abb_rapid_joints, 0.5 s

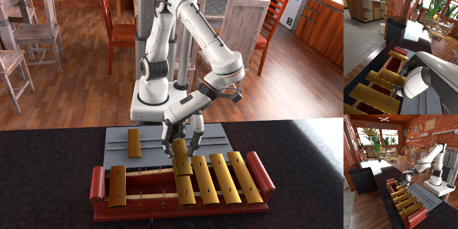R joints -25 11 97 -68 88 100, 633 101 147, 30 5 -95, 13 -99 -1, 23, tips 21 36 177, 21 97 178, 9 64 89, -14 60 80, -31 59 73. Torso joints 346. Base. Camera 1158 18 711, -78 7 -62, 2 100 8
MoveAbsJ [-25.4,10.7,96.7,-67.6,88.3,100.4], vmax, fine, tool0;
g_MoveTo 22.9;
Set_thumb [21.0,36.2,176.5];
Set_index [20.7,96.6,177.7];
Set_middle [9.3,64.1,89.1];
Set_ring [-14.1,60.3,79.9];
Set_little [-31.0,59.2,72.8];
Set_torso [346.5];
Set_base [0.0,0.0,0.0];

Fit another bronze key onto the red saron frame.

MoveAbsJ [-17.9,16.4,91.4,-66.4,81.4,98.3], vmax, fine, tool0;
g_MoveTo 7.4;
Set_thumb [23.8,69.6,165.6];
Set_index [26.3,64.3,166.9];
Set_ring [-14.3,60.7,79.7];
Set_little [-30.2,58.7,73.3];
Set_base [0.1,0.0,0.0];
